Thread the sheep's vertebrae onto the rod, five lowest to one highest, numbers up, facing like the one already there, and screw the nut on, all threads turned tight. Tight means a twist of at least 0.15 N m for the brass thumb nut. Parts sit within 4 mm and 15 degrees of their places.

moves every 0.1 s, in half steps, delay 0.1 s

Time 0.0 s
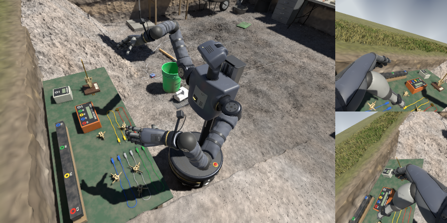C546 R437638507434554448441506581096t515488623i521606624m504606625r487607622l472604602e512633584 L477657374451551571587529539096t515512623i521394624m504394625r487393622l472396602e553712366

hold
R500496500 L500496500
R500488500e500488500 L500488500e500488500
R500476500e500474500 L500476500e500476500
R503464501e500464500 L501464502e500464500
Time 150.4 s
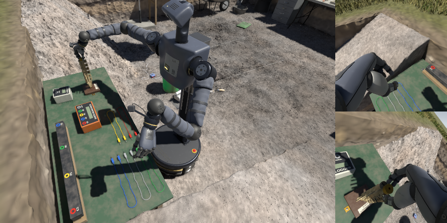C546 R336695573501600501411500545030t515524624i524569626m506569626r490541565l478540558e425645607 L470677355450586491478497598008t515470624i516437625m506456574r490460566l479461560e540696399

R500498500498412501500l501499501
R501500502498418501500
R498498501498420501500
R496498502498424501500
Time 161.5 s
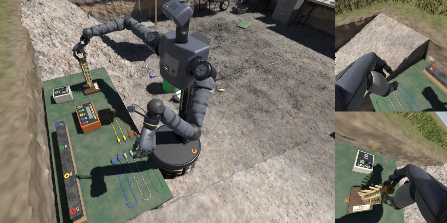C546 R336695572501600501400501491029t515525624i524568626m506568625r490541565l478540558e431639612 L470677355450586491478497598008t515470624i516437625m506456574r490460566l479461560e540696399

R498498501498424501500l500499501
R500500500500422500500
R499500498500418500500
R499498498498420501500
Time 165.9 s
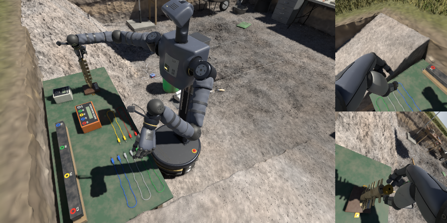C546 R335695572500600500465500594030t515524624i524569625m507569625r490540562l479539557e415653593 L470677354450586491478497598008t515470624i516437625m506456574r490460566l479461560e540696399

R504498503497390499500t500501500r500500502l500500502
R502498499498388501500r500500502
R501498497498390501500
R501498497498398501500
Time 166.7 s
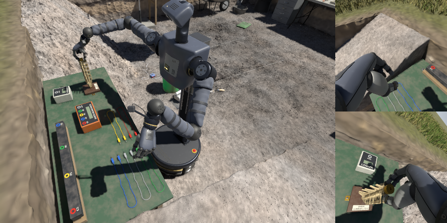C546 R336695572501600501402502482029t515525624i524569625m506569625r490541565l478539559e431639612 L470677355450586491478497598008t515470624i516437625m506456574r490460566l479461560e540696399

R498498501499424503500
R500500500500420500500
R499500498500416500500
R501500497498434501500
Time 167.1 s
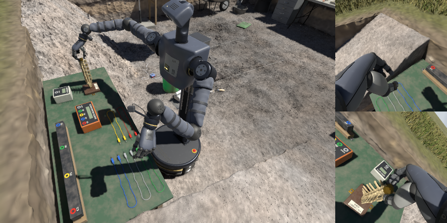C546 R336695573500600501433501426029t515525624i524569625m506569625r490541565l478539559e425644607 L470677355450586491478497598008t515470624i516437625m506456574r490460566l479461560e540696399

R501500497498468501500
hold
Rt500501500i500499500m500499500
Rt500505500i500495500m500495500
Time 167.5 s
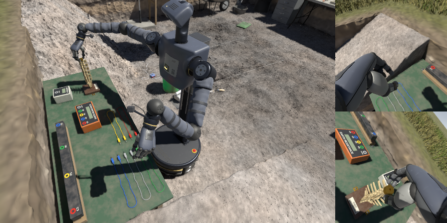C546 R335695572500600500450500413029t515525624i524569625m506569625r490541565l478539559e423646604 L470677355450586491478497598008t515470624i516437625m506456574r490460566l479461560e540696399

Rm500495500
Rt500505500i500495500m500495500
Rt500499500i500495500m500500499
Ri500495500
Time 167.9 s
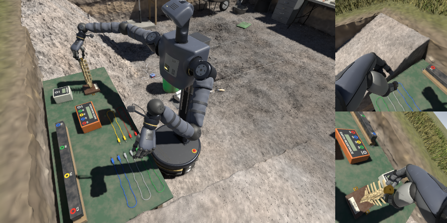C546 R336695572500600500450500413022t515528625i524563626m506565626r490541565l478539559e423646604 L470677355450586491478497598008t515470624i516437625m506456574r490460566l479461560e540696399

Rt500509498i499497499m500495498
Rt502522494i498492497m499489497r500500498l501500498
Rt502526491i498490496m499487496r500500497
R499500503500522500500l501501497
R498500501502556499500t502525491i498489496m500487495r500500497
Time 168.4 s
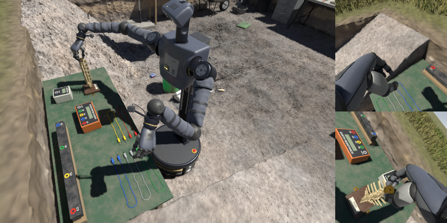C546 R336695572500600500449500414018t516530624i524561625m506564625r490541563l479539558e424645606 L470677355450586491478497598008t515470624i516437625m506456574r490460566l479461560e540696399

R499500503502578499500t502528489i497487495m500485494l500500498
R499500503500582500500t502531487i497485495m499484493r500500497l500500498
R499500503500578500500t502532486i497485494m499483492l500500498e523482520
R499500503500578500500r499500497l500501498
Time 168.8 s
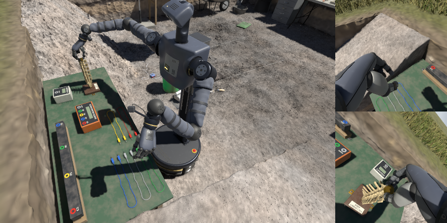C546 R336695572501600501415501447018t516530624i524562625m506564625r491541561l479540555e430640611 L470677354450586491478497598008t515470624i516437625m506456574r490460566l479461560e540696399

R501500502500580500500i497484494l500501498
R502500504500582500500
R502500504500588500500m499482492r500501498l500501498
R502500504500598500500
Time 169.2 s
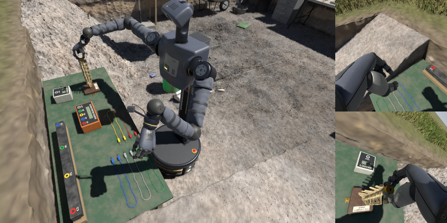C546 R335695572501600500400501510018t516531624i524562625m506565625r490541558l478541552e429641610 L470677354450586491478497598008t515470624i516437625m506456574r490460566l479461560e540696399

R502500504502608499500
R502500504502612499500r500502499
R502500504502612499500e437548419
R504500504499612498500
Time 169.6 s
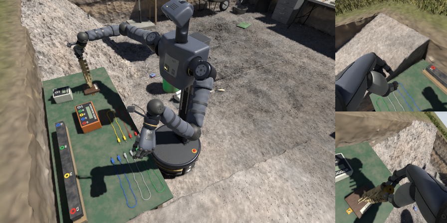C546 R335695572500600500429500570018t517531624i524562625m506564625r490542556l478542551e420649601 L470677354450586491478497598008t515470624i516437625m506456574r490460566l479461560e540696399

R505500502501590497500
R507500501501548497500t500531486
hold
hold
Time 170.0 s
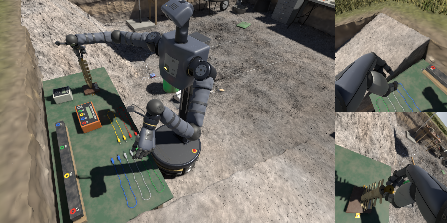C546 R335695572500600500484500599018t517531624i524562625m506564625r490543556l478542551e410655586 L469677354450586491478497598008t515470624i516437625m506456574r490460566l479461560e540696399

Rt499526490i498487495m499486494
Rt499510497i499495498m500495498
Rt500499500i500501500m500501500
Rt500498500i500502500m500502500
Rt499497500i499503500m500503500
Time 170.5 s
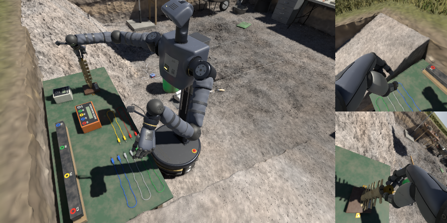C546 R335695572500600500484500599021t518528624i524564626m506565625r490543556l478542551e410655586 L470677355450586491478497598008t515470624i516437625m506456574r490460566l479461560e540696399

Rt499497500i499503500m500504500
Rt498497500i499504500m500502500r500499502l500500502
Rr500498506l501498505
R500500500500494500500i500501500r500499504l500499503
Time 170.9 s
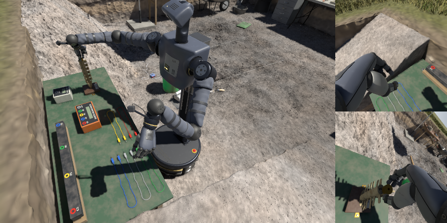C546 R336695573500600500484500599029t516525624i523568626m506569625r490542557l478542552e410655586 L470677355450586491478497598008t515470624i516437625m506456574r490460566l479461560e540696399

R498500501500458500500t499500500r500497504l501498505
R498500501500416500500r500498504
R502498504500394500500
R503496501498390501500l500500502
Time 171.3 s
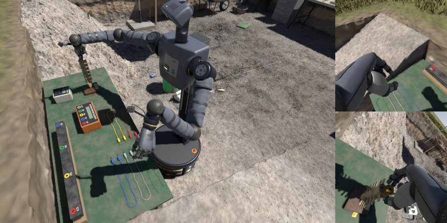C546 R335695573501600501446500584030t515524624i523569626m506569625r490539563l479539558e418651598 L470677354450586491478497598008t515470624i516437625m506456574r490460566l479461560e540696399

R502498499498390501500r500501502
R501500497498390501500
R501498497498398501500
R500498500498410501500
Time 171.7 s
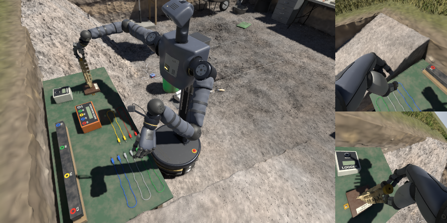C546 R336695573501600501404501529030t515524624i523569626m506569625r490540565l478539559e427642609 L470677355450586491478497598008t515470624i516437625m506456574r490460566l479461560e540696399

R499500503498418501500
R498498501498422501500
R498498501498424501500
R498498501500422500500
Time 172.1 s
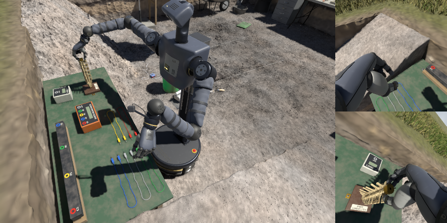C546 R336695573501600500408501461030t515524624i523569626m506569625r490540566l478539559e430639611 L470677355450586491478497598008t515470624i516437625m506456574r490460566l479461560e540696399

R500500500501418502500
R499500498498416501500
R501500497498438501500
hold
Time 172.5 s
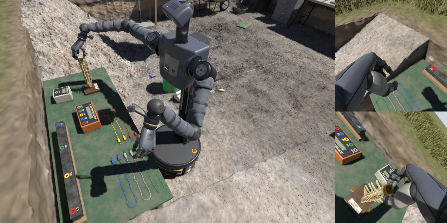C546 R335695573500600500445500417029t515524624i523569626m506569625r490540566l478539559e423646605 L470677355450586491478497598008t515470624i516437625m506456574r490460566l479461560e540696399

hold
Rt500502500i500498500m500498500
Rt500505500i500494500m500495500
Rm500495500
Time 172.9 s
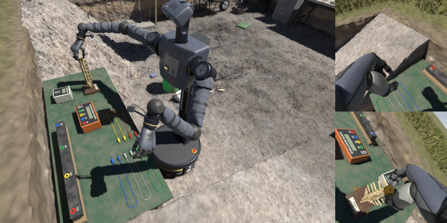C546 R336695572500600500450500413029t515525624i523568626m506568625r490540566l478539559e423646604 L470677355450586491478497598008t515470624i516437625m506456574r490460566l479461560e540696399

Rt500505500i500494500m500499500
Rt500502499i500498499m500498499
R501500502500498500500t501515496i499493498m500493497r500500499l500500499
Rt502525491i498488496m500488495r500500497l501500497
